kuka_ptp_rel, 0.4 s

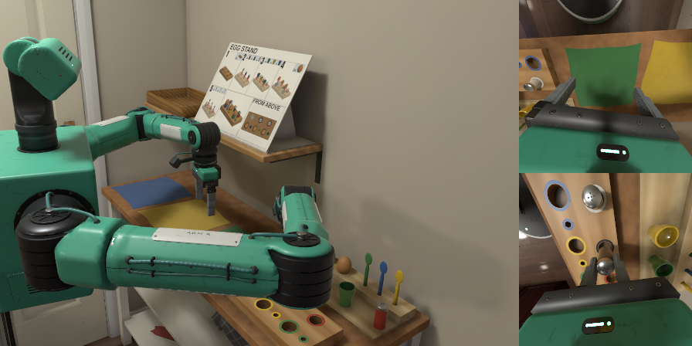R joints 92 34 -98 100 -89 83 -37, 585 -129 101, -1 0 -100, 98 22 -1, 29. L joints 87 51 -80 125 93 -97 75, 460 199 178, 0 0 -100, 0 100 0, 110. Torso joints 591. Base. Camera 116 -977 741, 38 86 -35, 92 -39 3

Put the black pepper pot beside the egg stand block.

R: PTP_REL {A1 -0.66, A2 -0.08, A3 -0.29, A4 -0.06, A5 -0.65, A6 -0.55, A7 0.10}
R: GRIP(22.9)
